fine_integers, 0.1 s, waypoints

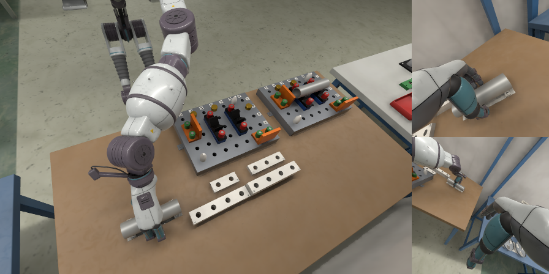R 543 -404 316, 0 0 -100, 100 0 0, 119, tips 21 -14 152, 30 130 154, 6 130 155. L 1043 -112 37, 0 0 -100, -100 -5 0, 64, tips 21 -15 154, 34 -100 155, 9 -100 154. Base. Camera 1169 -41 674, -45 27 -85, 38 92 9
54252,-40408,31558,22205,22205,18,11900,2129,-1358,15191,2991,12960,15360,576,13028,15451,104311,-11204,3695,22790,-21615,13,6417,2131,-1544,15351,3356,-9956,15491,879,-10046,15448,0,0,0

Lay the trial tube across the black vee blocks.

54250,-40410,31556,22217,22213,0,11900,2124,-1353,15192,2996,12954,15362,572,13023,15453,104325,-11157,3736,22744,-21642,80,5439,2131,-1942,15351,3355,-9306,15493,878,-9445,15449,4,43,2
